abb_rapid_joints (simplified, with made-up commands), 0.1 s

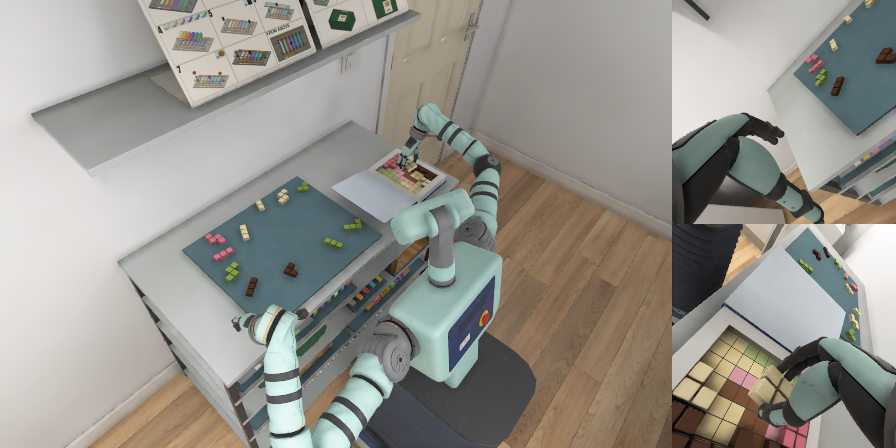R joints 73 90 -42 70 156 -119 -33, 520 -483 93, -5 -22 -97, 23 95 -22, 40, tips 13 13 104, 18 65 106, 4 65 105. L joints -28 84 89 128 138 -118 74, 338 418 197, 0 0 -100, -100 -10 0, 81, tips 13 10 103, 18 -89 104, 3 -90 105. Torso joints 134. Base. Camera -109 661 1134, 44 -51 -74, -73 -68 3
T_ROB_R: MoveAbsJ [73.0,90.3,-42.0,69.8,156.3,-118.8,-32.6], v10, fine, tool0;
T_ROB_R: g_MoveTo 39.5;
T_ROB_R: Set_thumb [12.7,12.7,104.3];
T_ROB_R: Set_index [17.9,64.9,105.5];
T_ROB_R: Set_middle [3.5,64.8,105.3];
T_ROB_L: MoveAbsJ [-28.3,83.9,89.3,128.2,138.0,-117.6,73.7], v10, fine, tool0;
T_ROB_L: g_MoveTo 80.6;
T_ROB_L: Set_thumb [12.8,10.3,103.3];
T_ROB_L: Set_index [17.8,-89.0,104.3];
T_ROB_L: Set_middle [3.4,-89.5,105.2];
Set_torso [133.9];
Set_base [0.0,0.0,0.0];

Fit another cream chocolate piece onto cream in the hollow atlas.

T_ROB_R: MoveAbsJ [72.2,90.1,-42.0,65.7,159.5,-126.0,-40.3], v200, fine, tool0;
T_ROB_R: g_MoveTo 24.6;
T_ROB_R: Set_thumb [12.7,17.3,103.7];
T_ROB_R: Set_index [17.8,63.0,105.1];
T_ROB_R: Set_middle [3.6,63.0,104.6];
